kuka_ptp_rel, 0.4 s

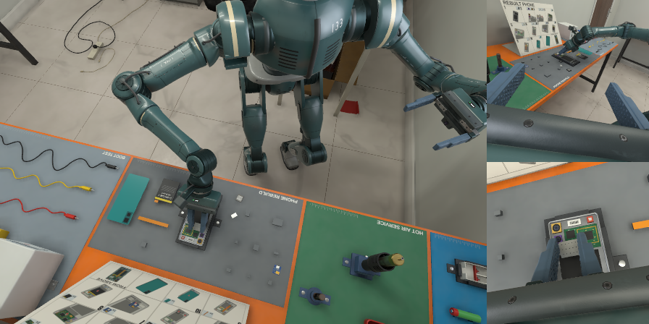R joints 60 73 -70 112 -138 69 71, 516 -406 42, 58 -26 -78, -41 -91 0, 25. L joints 27 47 1 108 -55 76 -49, 424 201 260, 13 -98 -12, -99 -13 -3, 110. Torso joints 292. Base. Camera 701 -282 797, -44 5 -90, 17 98 -2

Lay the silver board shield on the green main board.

R: PTP_REL {A1 -1.11, A2 2.00, A3 0.37, A4 -3.43, A5 1.37, A6 -3.97, A7 -2.40}
R: GRIP(21.6)
